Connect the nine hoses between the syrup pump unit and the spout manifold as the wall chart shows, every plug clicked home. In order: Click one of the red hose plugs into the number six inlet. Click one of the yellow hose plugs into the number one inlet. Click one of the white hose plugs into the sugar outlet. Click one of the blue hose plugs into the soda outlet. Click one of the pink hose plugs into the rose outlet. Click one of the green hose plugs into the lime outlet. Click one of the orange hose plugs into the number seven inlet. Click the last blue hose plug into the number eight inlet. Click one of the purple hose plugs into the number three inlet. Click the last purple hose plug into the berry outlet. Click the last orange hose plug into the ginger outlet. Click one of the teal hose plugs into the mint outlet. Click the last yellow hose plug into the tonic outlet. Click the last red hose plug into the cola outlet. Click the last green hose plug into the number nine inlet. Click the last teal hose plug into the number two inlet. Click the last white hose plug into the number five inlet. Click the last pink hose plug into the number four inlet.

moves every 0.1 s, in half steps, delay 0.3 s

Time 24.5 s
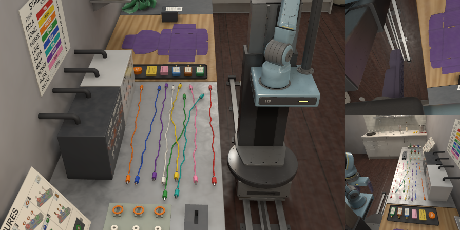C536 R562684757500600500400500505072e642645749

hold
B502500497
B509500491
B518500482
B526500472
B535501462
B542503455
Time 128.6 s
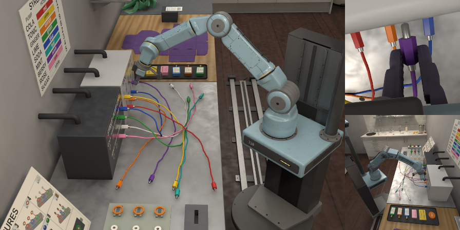C536 R446750662458591501503500600016e543674652

R477500500
R478500502501498502500
hold
R494500499
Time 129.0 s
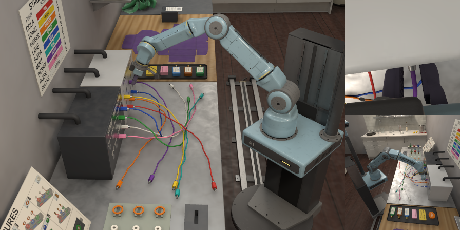C536 R443750662459591501504500600016e540676652

R500500500
R503500500
hold
hold
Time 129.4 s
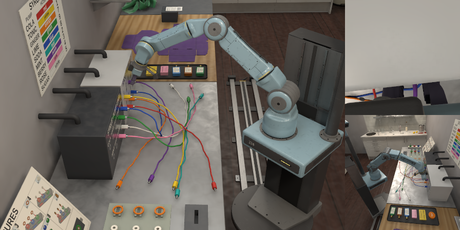C536 R443750662459591501504500600016e541676652

hold
hold
hold
R503500500500500500514
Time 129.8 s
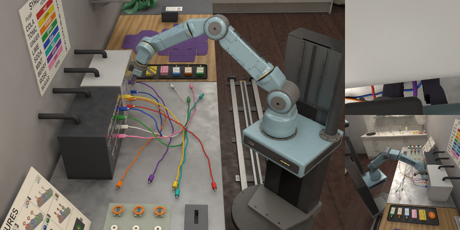C536 R443750662458591501503500600016e541676652

hold
hold
hold
R503498500
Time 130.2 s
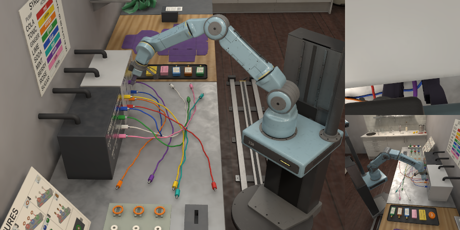C536 R443750662458591501503500600024e541676652

R510484497
R522468493500498500500
R546460487500494500500
R564466481500488500500e562450508
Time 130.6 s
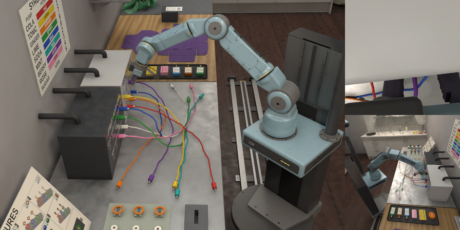C536 R444750662459591501503500600030e542675651

R565476453500480500500
R552488420500472500500
R538500395500468500500
R528506390500468500500
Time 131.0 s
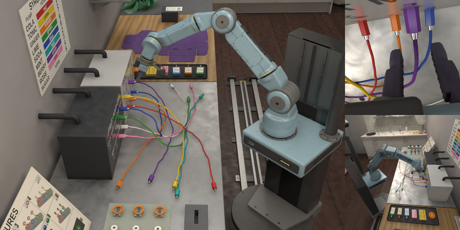C536 R455742659458591499497500600030e553665651

R523508389499470498500
R522510387499470498500
R521510390500468500500
R523510389500468500500
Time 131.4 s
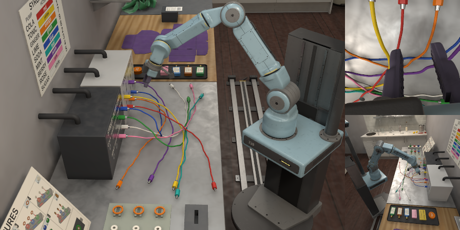C536 R462742636459591489474500597030e556660646

R522510387500468500500
R521510390500468500500
R521510390499470498500
R522508392500470500500e480508477
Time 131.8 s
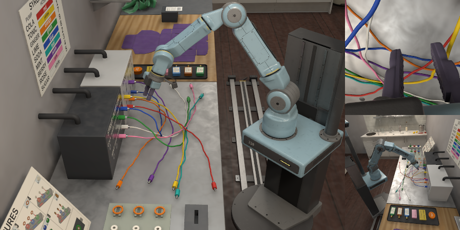C536 R467745609464591479450500586030e555659640

R523508389498468501500e476512476
R521510390498468501500e474514470
R521510390500470500500e472516464
R523512389500470500500e468518462
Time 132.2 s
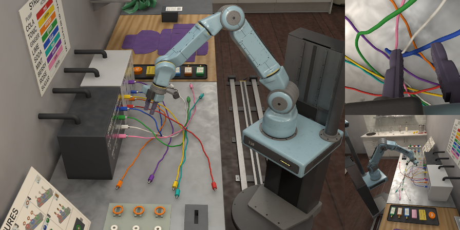C536 R472746588469591472433500574030e550660634

R521518393500470500500e464522460
R517526398500470500500e463528458
R517538408499472498500e458536459
R516552422499472498500
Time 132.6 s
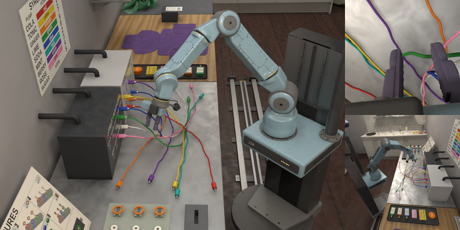C536 R476749564476591466418500557030e544664626

R512566443498474501500
R507574464498478501500
R505564484500488500500
R502550496500494500500
